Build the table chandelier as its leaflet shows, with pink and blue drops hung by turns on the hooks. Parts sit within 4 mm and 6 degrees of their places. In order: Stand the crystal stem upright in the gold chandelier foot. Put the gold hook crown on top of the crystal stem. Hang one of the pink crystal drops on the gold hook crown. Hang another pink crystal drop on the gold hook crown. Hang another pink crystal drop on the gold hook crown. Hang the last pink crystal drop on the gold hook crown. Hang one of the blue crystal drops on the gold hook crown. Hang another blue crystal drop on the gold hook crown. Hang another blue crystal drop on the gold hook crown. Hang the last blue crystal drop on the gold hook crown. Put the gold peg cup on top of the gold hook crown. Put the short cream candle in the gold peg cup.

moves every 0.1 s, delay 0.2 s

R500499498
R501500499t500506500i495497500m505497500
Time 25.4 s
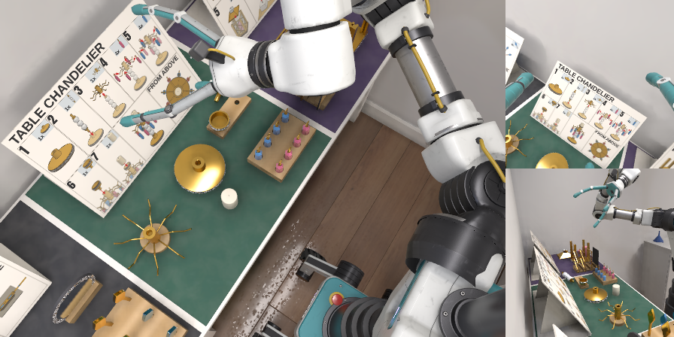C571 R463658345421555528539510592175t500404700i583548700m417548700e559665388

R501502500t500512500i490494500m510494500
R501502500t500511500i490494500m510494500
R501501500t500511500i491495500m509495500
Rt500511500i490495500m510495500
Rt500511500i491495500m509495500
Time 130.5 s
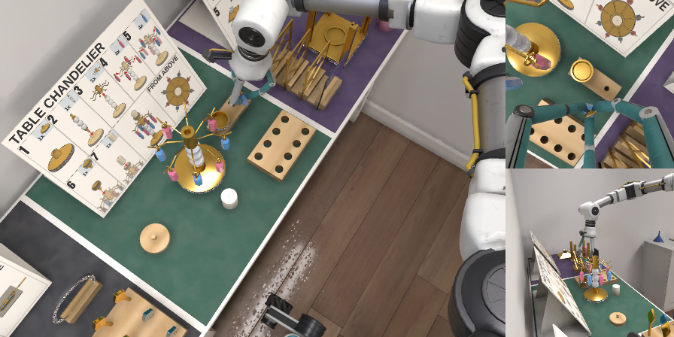C571 R492732376488599503537501593013t500487699i511506699m489506699e581635347

R476492499496463500500
R474491499496463501500
R472491498496463502500i491494496
R469491497496463503500
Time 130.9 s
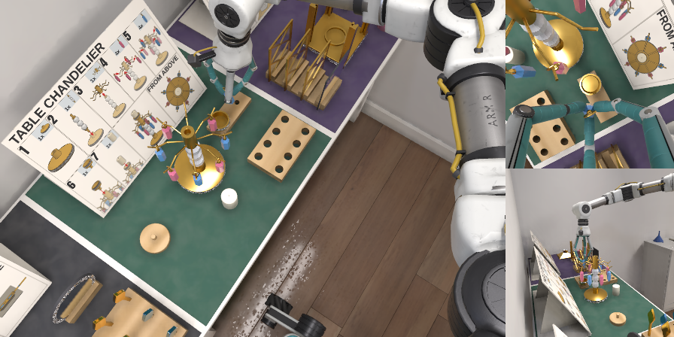C571 R482730375490599491486507599013t500487699i510506699m489506699e570637347

R464491495496464504500
R460492492496466505500
R464494486497472505500
R472497483498479504500
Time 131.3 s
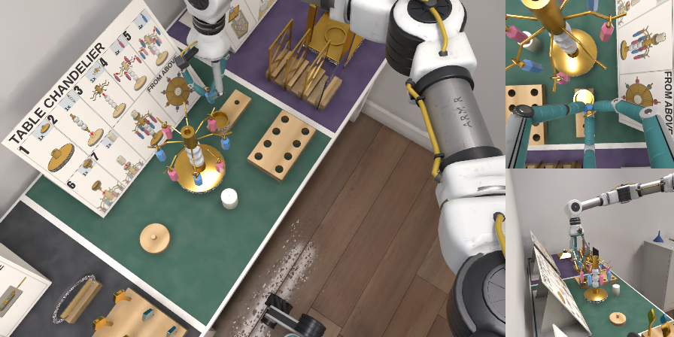C571 R472727374492598482449511585013t500487699i511506699m489506699e555640347

R485498486499488502500
R494498492
hold
hold
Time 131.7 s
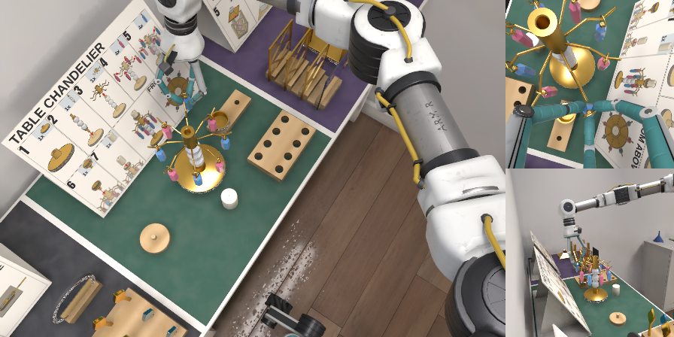C571 R463727370493597478430511570013t500487699i511506699m489506699e547641345

hold
hold
R501498498
hold
R501498498500499500500
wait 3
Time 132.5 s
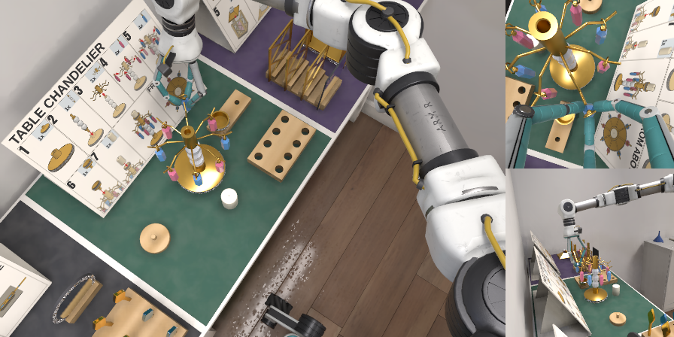C571 R463727369493597477429511570013t500487699i511506699m489506699e547641345

R501498495500499501500
R501498492500498501500e502498501
R502499489
R502500488
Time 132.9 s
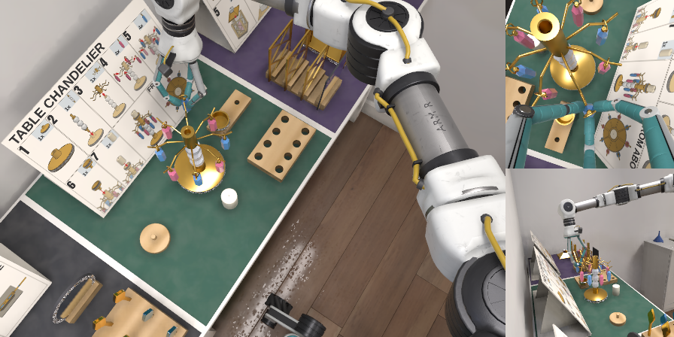C571 R463726368492597477428510568013t500487699i511506699m489506699e548641345

R503503487
R504506487
R503506487
R502506489
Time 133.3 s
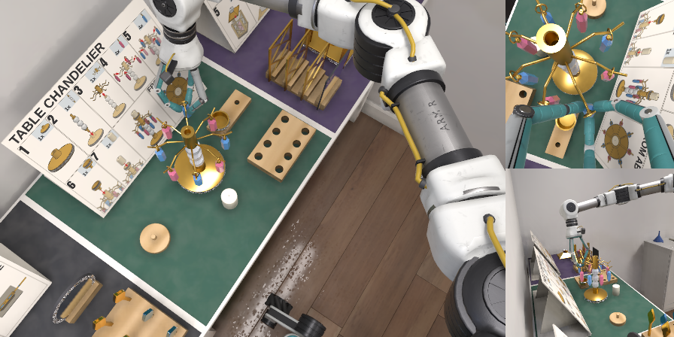C571 R463728364492597477427510568013t500487699i511506699m489506699e550641346

R501505492
R501505496
hold
R501500498
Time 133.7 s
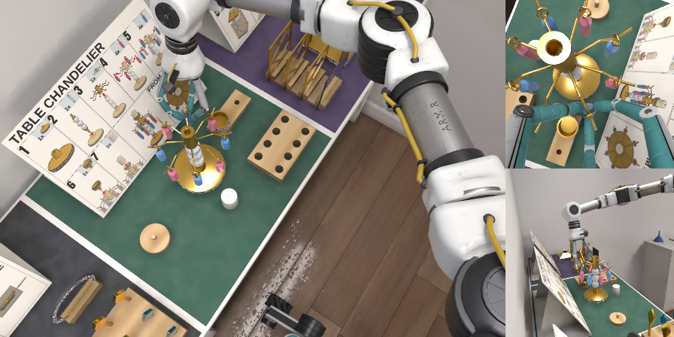C571 R464730362492597477427510568013t500487699i511506699m489506699e551642346

hold
hold
hold
R501499498500501501500
R501499498500503501500t500505499i493495498m507496498
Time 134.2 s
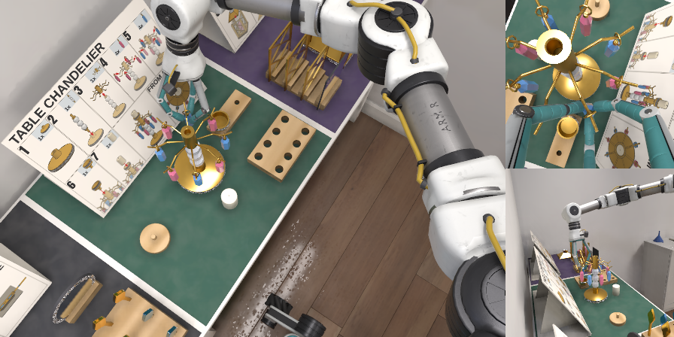C571 R464731362492597477427510568013t500487699i511506699m489506699e551642346

Rt500502499i498498499m502499499
Rt500499500i501500500m499500500
Rt500499500i501501500m499500500
Rt500498500i501501500m499501500
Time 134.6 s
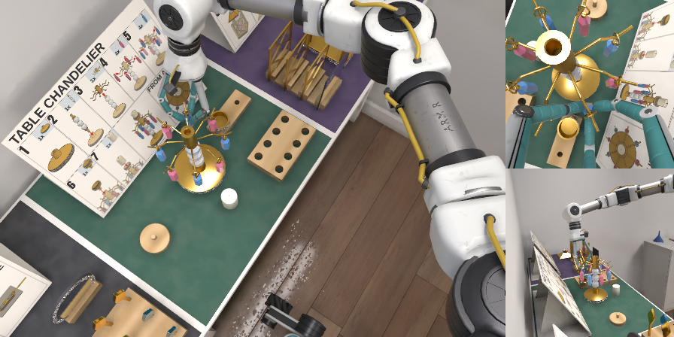C571 R464731362491597477429510570015t500485699i512506699m488507699e552642346

Rt500497500i502501500m498501500
Rt500495500i505503500m496503500
Rt500497500m496502500
Rm497502500
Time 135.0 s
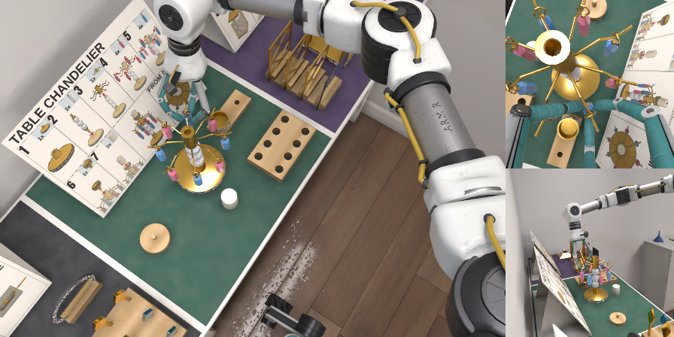C571 R464731362491597477429510570022t500482699i515508700m485508699e552642346

Rt500499501
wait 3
R501493499
R501488500
R502480502
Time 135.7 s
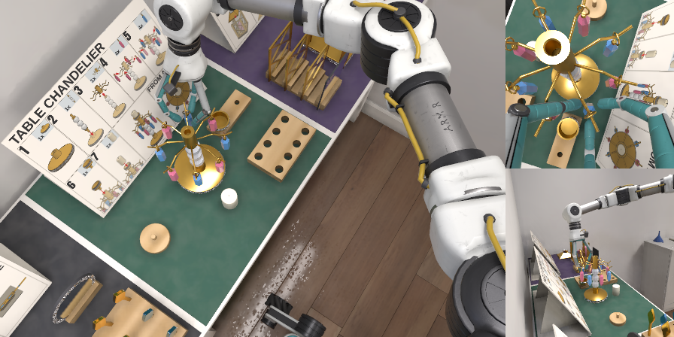C571 R464731362491597477429510570028t500479700i518510700m483510700e552642346

R503474502
R504467503
R504464505500501500500t500498500i502502500m498501500
R503471513499506500500t500492500i507504500m493504500
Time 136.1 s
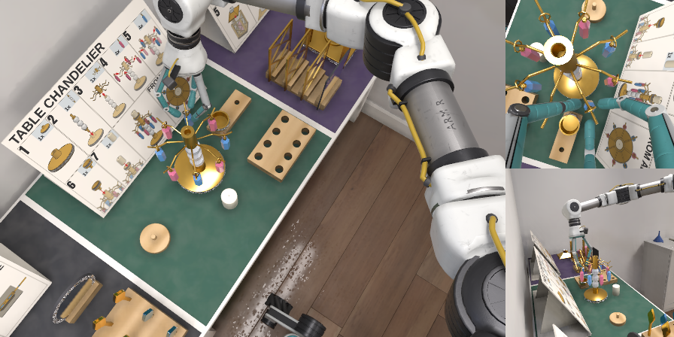C571 R465722363491597477429510570028t500479700i518510700m483510700e554639347

R501483522499512499500t500487500i511507500m489507500
R503501528497521497500t500486500i512507500m487507500
R506515528496528496500
R510523522496533495500i504502500m496502500
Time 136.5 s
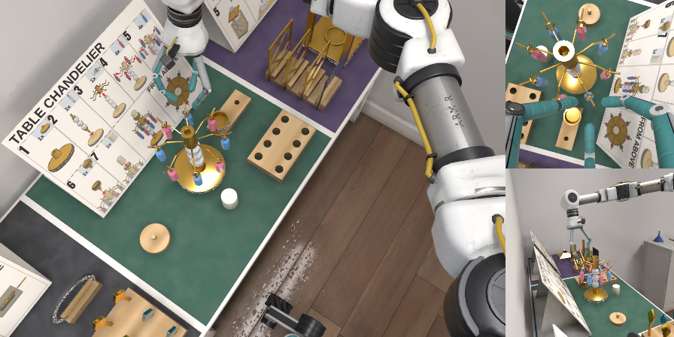C571 R465716370489597477439512579055t500466700i529517700m471517700e553636347

R513524514496535495500
R514522507495535495500
R514522503494536495500
R514521501494535495500
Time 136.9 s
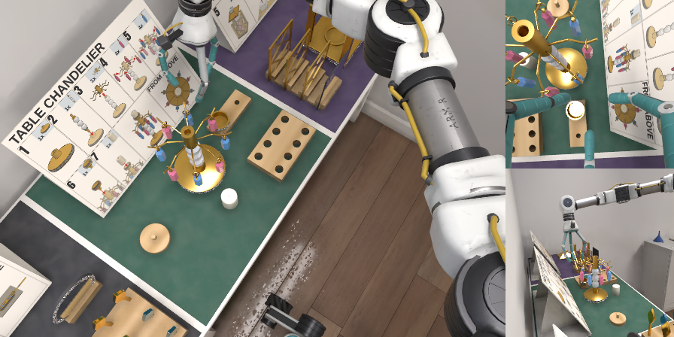C571 R469725377485596476478520595062t500462700i532519700m467519700e555640347

R515522498494535495500
R515522497493535495500
R516523495492535496500
R518528493492534495500e517508498
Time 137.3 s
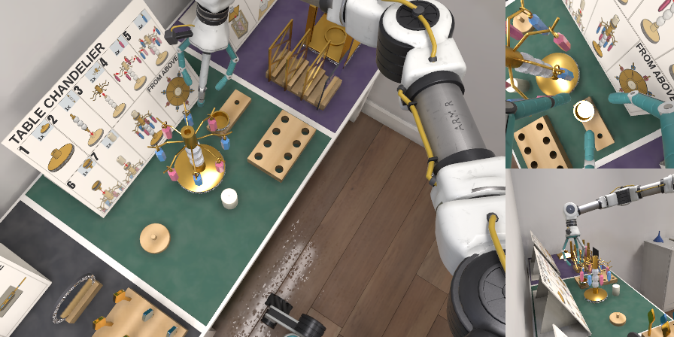C571 R474733377481595476522528593062t500462700i532519700m467519700e561644346

R519532491492532495500
R516533491494527496500
R511530492495520497500
R506519494
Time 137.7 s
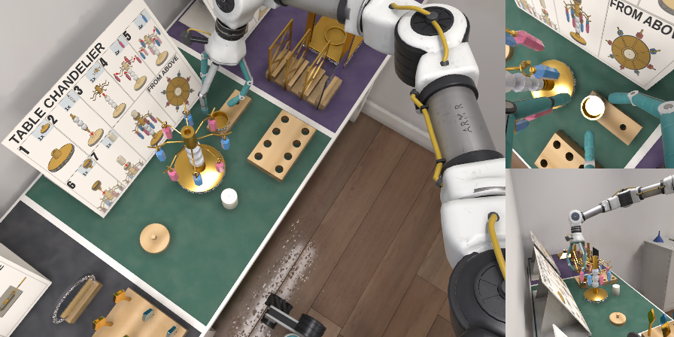C571 R479743376477594475555534577062t500462700i532519700m467519700e568646346

R502508496499504500500
hold
hold
hold
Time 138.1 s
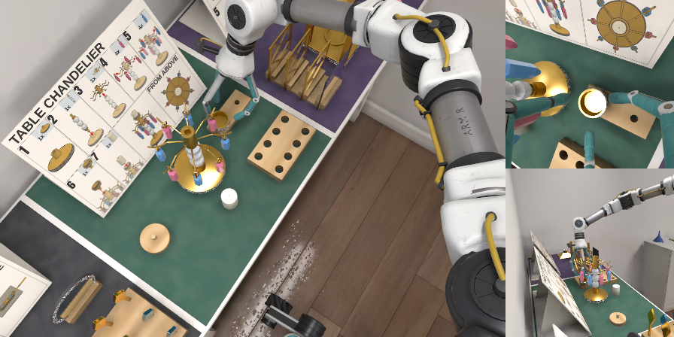C571 R481750374475594475565535567062t500462700i532519700m467519700e569649345

R499507498
R498516497
R497522496
R497523496t500503500i497499500m503499500
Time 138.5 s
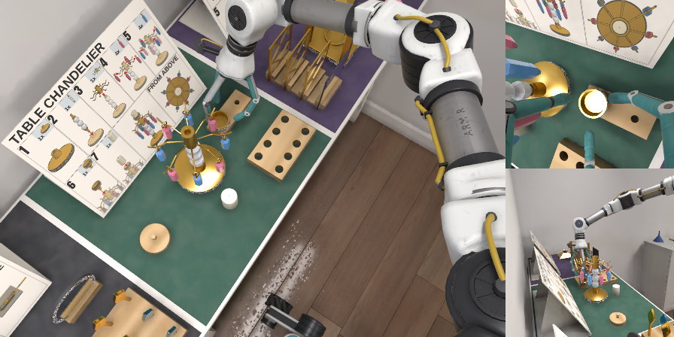C571 R480752374475594475565535568062t500462700i532519700m467519700e568650345

R498517496t500506500i495497500m505498500
R499511496m504497500
R499505497501501500500t500506500i495497500m504497500
R499502498t500506500i495497500m504497500
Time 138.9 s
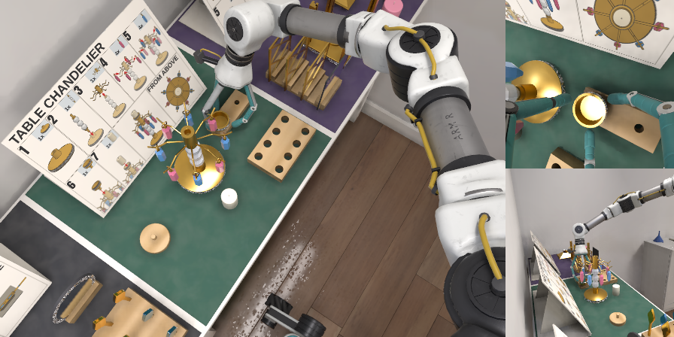C571 R480759373475594475565535568054t500467700i529517700m471517700e565654344

R500500498t500506500i495497500m505498500
Rt500503499i496498499m504498499
Rt500509497i488493496m512493496
Rt500515495i480489493m520489493
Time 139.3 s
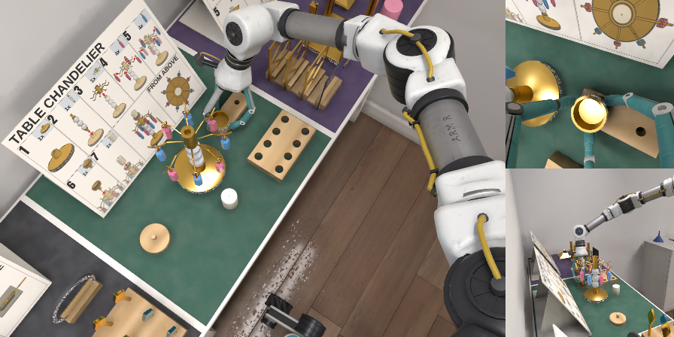C571 R479760373475594476565535567046t500472700i526515700m473515700e565654343

Rt500517495i478487493m522488493
R500497498i478488493
R500493498t500515496
R500487498
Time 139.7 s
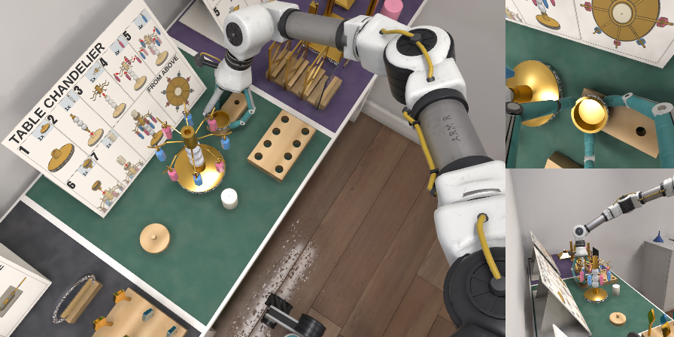C571 R479760373475594476565535567043t500474699i525514699m475515699e565654343

R500478498
R500469499
R499457501500505499500
R496445504500512497500
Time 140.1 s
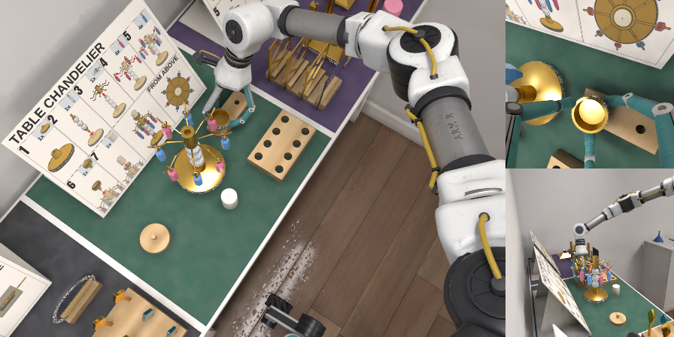C571 R479754373475594476565535567043t500474699i525514699m475515699e567651345

R490436507501521495500
R482432507501528494500
R475437503502534494500
R471444498502538495500i477488492m522488493
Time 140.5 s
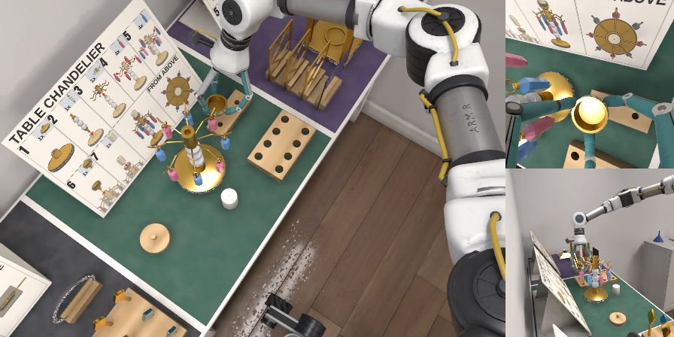C571 R476734376475595482580531551043t500474699i525514699m475515699e570641347

R469452491502540496500
R470457484502540497500e486479503
R472461476502540499500
R475463469502540500500
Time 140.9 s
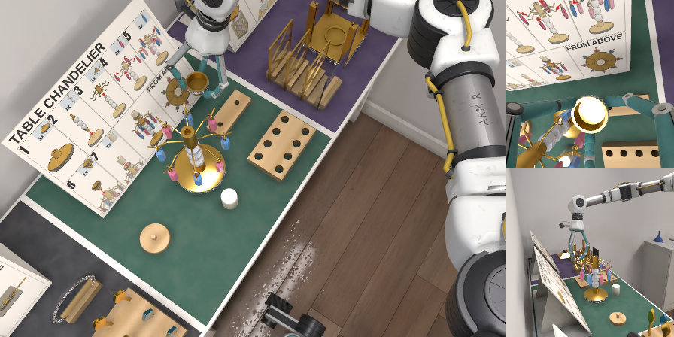C571 R466718376475597495596525515043t500474699i525515699m475515699e567633348

R481464458502540502500
R490466449502540503500
R506472441502536504500
R520480440502531505500
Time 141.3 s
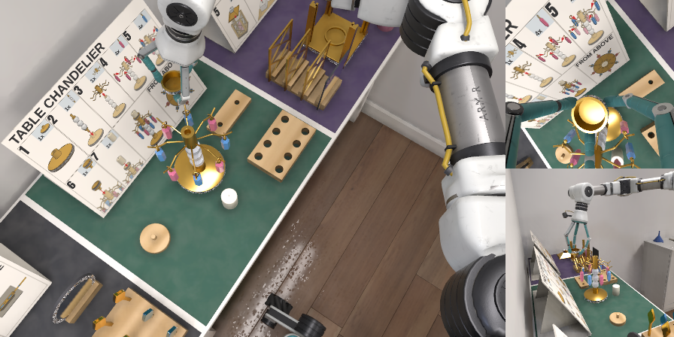C571 R458703363476596512589527463043t500474699i525515699m475515699e564627349

R528492450501522504500
R527501464500515503500i477489493m522489493
R518504480499508501500
R508503491
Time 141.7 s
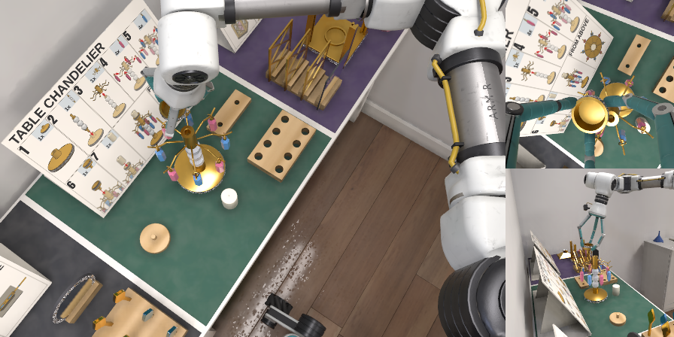C571 R465699346475594522572533438043t500474699i524515699m475515699e570625349

hold
hold
hold
R500498498500500499500
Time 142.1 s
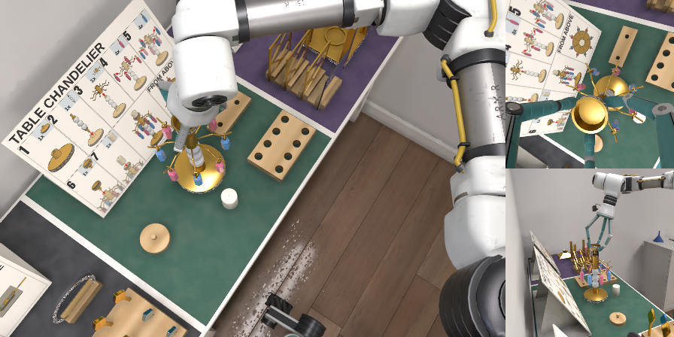C571 R467700344476595522570532436043t500474698i524515699m475515699e571625349

R500500499498500498500
R499502500496500496500
R498504501495500495500t500514497m523490493
R498505500496500495500
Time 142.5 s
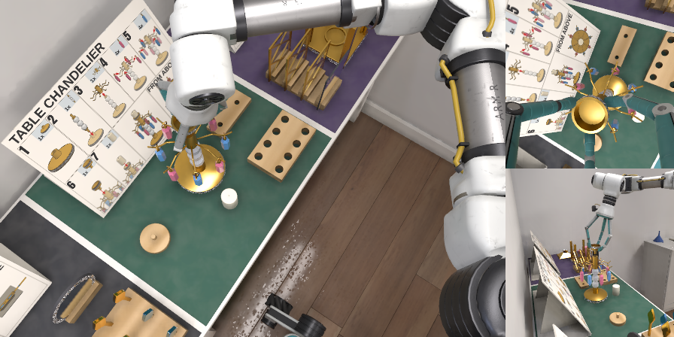C571 R467701344478596520570529435043t500474698i524515699m475515699e570625349

R499506499
R500506499
R501505499
R501505498
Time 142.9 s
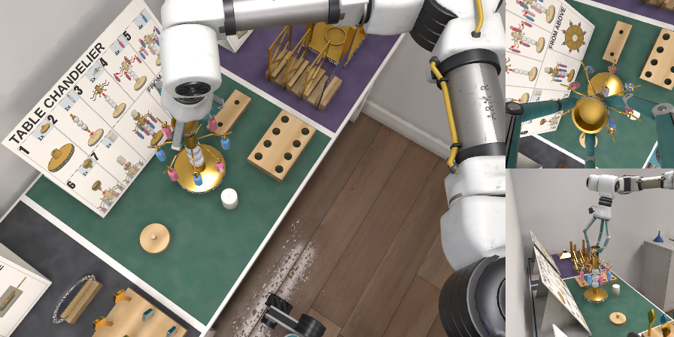C571 R467703344483597516572524434043t500474699i525515699m475515699e567626349

R501505498
R500506498
R500505499
R500505499
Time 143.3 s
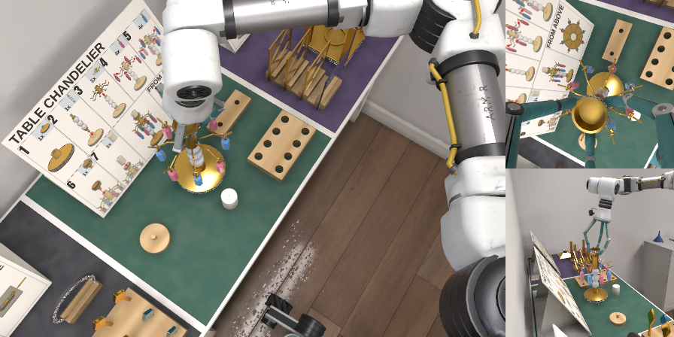C571 R467706344482597516571524434043t500474699i525515699m475515699e567627349

R501505498
R501505498
hold
hold
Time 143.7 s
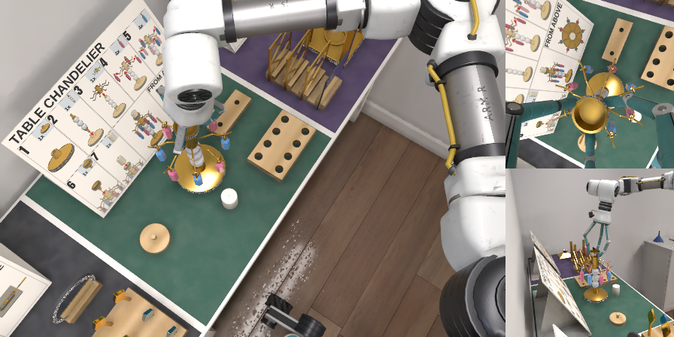C571 R467708344482597516571524434043t500474699i525515699m475515699e567628349

Rt500511498i481492495m518492495
R500500499t500504499i493497498m507497498
Rt500499500i501500500m499500500
R500499498t500499500i501501500m499501500
Rt500498500i501501500m499501500
Rt500498500i502501500m499501500
Rt500494500i504502500m496502500
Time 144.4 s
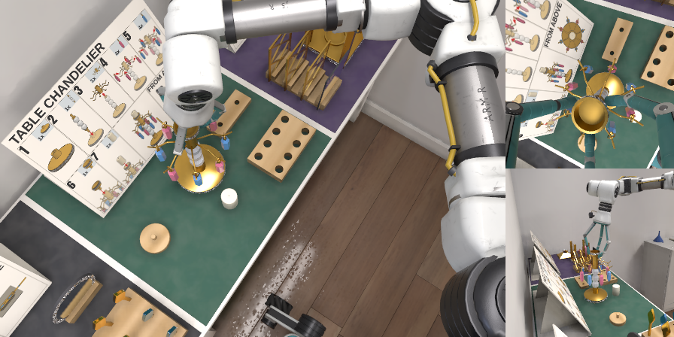C571 R467708344483597516571524434049t500471699i527516699m472516699e566628349

Rt500494500i504502500m496502500
Rt500495500
R501498498
R502493497i501500500
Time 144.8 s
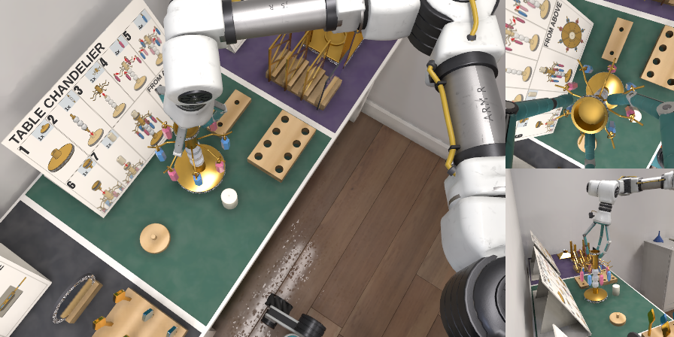C571 R467708344482597516571524434059t500465699i531518699m469518699e566628349

R503487494
R504479491e505492500
R506475486t500502500i498499500m502499500e505490500
R509478477500503501500i496498500m503498500e507491500
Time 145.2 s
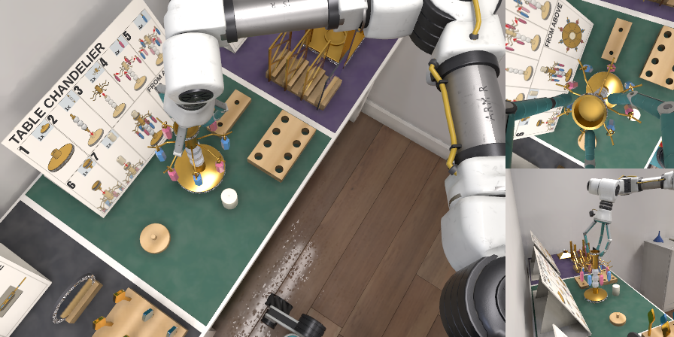C571 R468703342482597516571524434059t500464699i531518699m469518699e567627349

R512487466499508502500t500508499i490494498m510494498
R518504455498515504500t500501500i498499500m502499500
R521520448497521505500i503502501m498501501
R524534450495528504500t500497501i505503501
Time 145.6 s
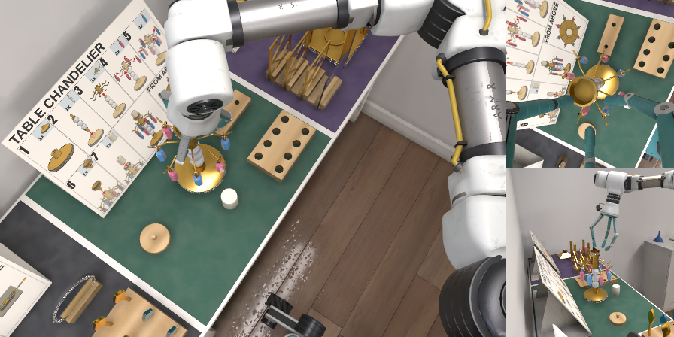C571 R473701330481597517562526426048t500468699i525515699m474515699e569625349

R525540459493533503500
R526544471491536501500
R526547481490536500500
R527552492491535501500e515517497
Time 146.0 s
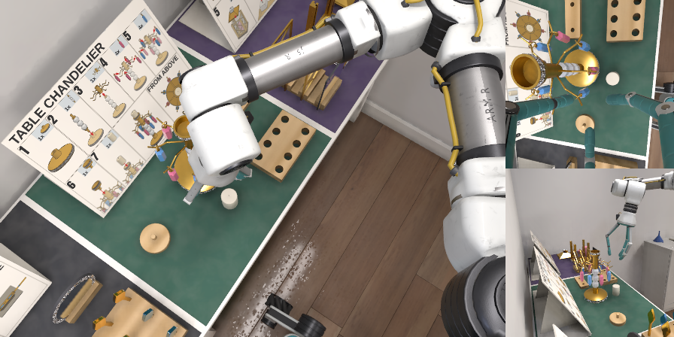C571 R482716317484597516527520406054t500467699i529517699m472517699e569631348

R526557500494533504500e523516497
R522558506499527510500e528515496
R515554508504519515500e527516495
R507541507507512515500e519514496
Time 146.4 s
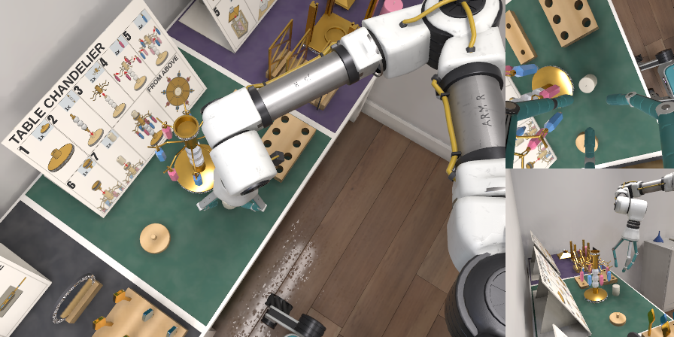C571 R490734317485598515491514401054t500467699i529517699m472517699e574637347

R502528504507507512500e510511497
R499514502505503508500
hold
hold
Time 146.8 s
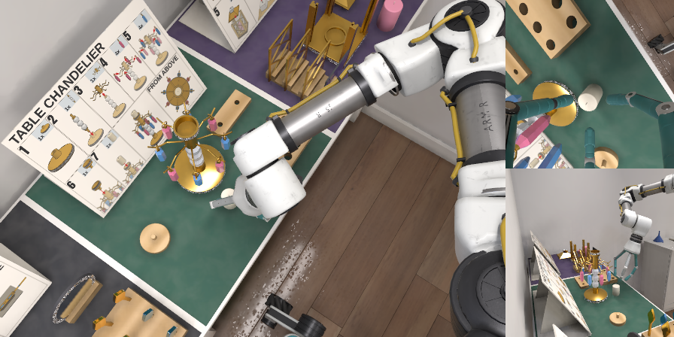C571 R490746320472593525477519404054t500467699i529517699m472517699e578642346

hold
R497509500
R494518503
R492525505
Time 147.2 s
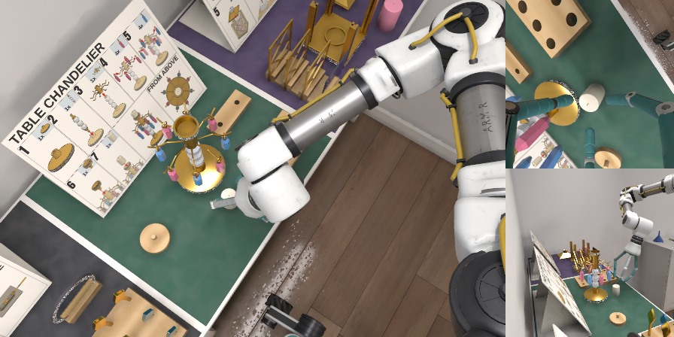C571 R490747320471592525477519405054t500467699i529517699m472517699e578642346

R492524506t500503500i498499500m502499500
R494519504t500505500i496498500m504497500
R496512503t500505500i496498500m504497500
R498506501t500505500i496497500m504497500
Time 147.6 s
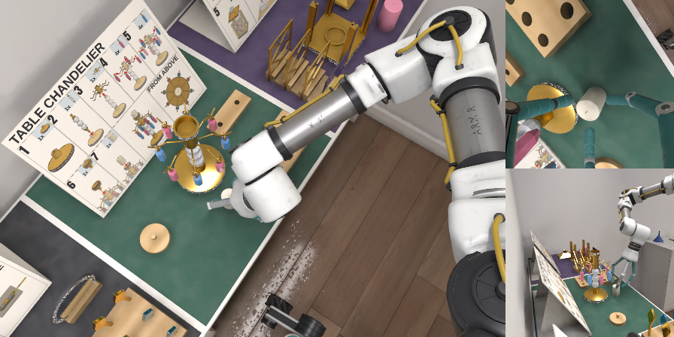C571 R487757323471592525477519405047t500471699i526515699m475515699e574646345

R499503499t500505500i496497500m504498500
Rt500505500i496498500m504498500
Rt500505500i496498500m504498500
Rt500502499i497498499m503498499
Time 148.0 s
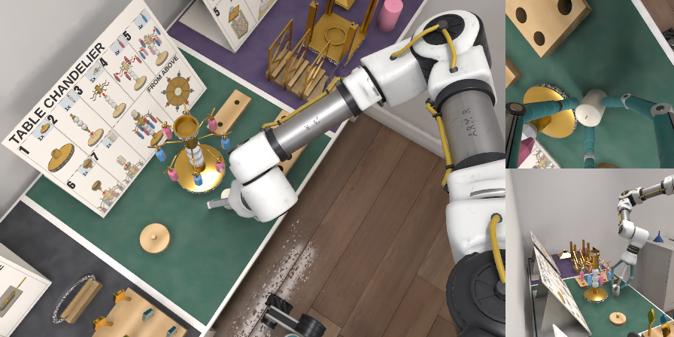C571 R486758323471592525477519405037t500476700i522513700m478512700e574647345

Rt500508497i489494496m511493496
Rt500515495i481489493m519489493
R500498499t500517495i479488493m521488492
R500496499
R500492500t500515496
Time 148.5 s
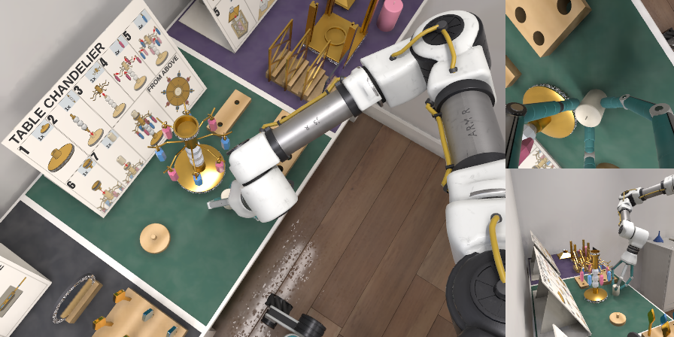C571 R487758323471592525477519404034t500478699i521512699m479512699e574647345

R500487499i480489493
R500481497
R500468488500500499500e504487503
R499455480499501498500e500483504
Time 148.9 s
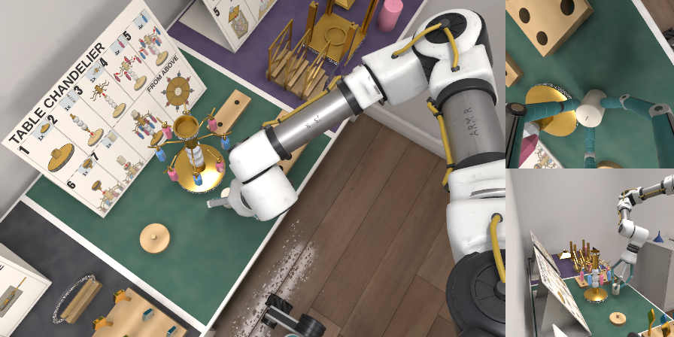C571 R486755323471592525477519404033t500478699i521512699m480512699e575646345

R495444476495501493500
R492440478492502487500
R488434486492501487500
R485429496494501491500
